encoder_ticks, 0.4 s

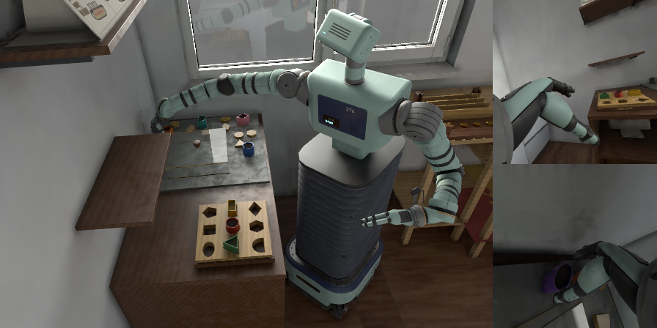R joints 27 80 -29 45 74 -69 92, 374 -802 85, 0 0 -100, -4 -100 0, 72, tips 13 -3 105, 20 81 105, 5 81 105. L joints -24 19 24 135 117 -67 -8, 309 247 163, 27 -74 -62, -84 14 -53, 81, tips 13 10 103, 18 -89 104, 3 -90 105. Torso joints 205. Base. Camera 1075 487 1005, -55 -55 -63, -68 73 -6
2350,2956,1724,2556,2895,1264,3100,72,13,-3,105,20,81,105,5,81,105,1770,2268,2320,3586,3376,1284,1959,81,13,10,103,18,-89,104,3,-90,105,205,0,0,2048

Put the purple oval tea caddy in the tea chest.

2346,2928,1721,2528,2873,1323,3055,72,13,-3,105,20,82,105,5,82,105,1771,2268,2320,3586,3375,1284,1959,81,13,10,103,18,-89,104,3,-89,105,205,0,0,2048
